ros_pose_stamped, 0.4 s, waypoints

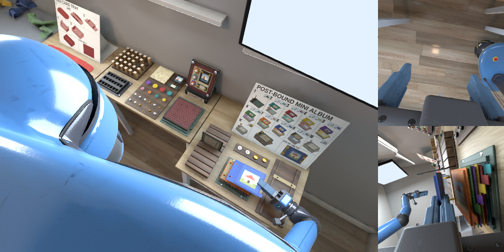R 393 -149 96, 26 96 -12, 0 -12 -99, 5. L 258 698 200, 0 0 -100, 0 -100 0, 94. Base. Camera 85 35 938, 40 25 -88, 54 -84 0
right_pose: {position: {x: 0.3927, y: -0.1488, z: 0.0956}, orientation: {x: -0.744, y: 0.087, z: -0.097, w: 0.656}}
right_gripper: {position: 0.0049}
left_pose: {position: {x: 0.2581, y: 0.6978, z: 0.2001}, orientation: {x: 1.000, y: 0.000, z: 0.000, w: 0.000}}
left_gripper: {position: 0.0940}
base: {forward: 0.0000, left: 0.0000, turn_left: 0.000}

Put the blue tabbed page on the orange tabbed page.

right_pose: {position: {x: 0.3924, y: -0.1371, z: 0.0956}, orientation: {x: -0.744, y: 0.086, z: -0.097, w: 0.655}}
right_gripper: {position: 0.0009}
left_pose: {position: {x: 0.2578, y: 0.6980, z: 0.2003}, orientation: {x: 1.000, y: 0.000, z: 0.000, w: 0.000}}
base: {forward: 0.0006, left: -0.0002, turn_left: 0.001}
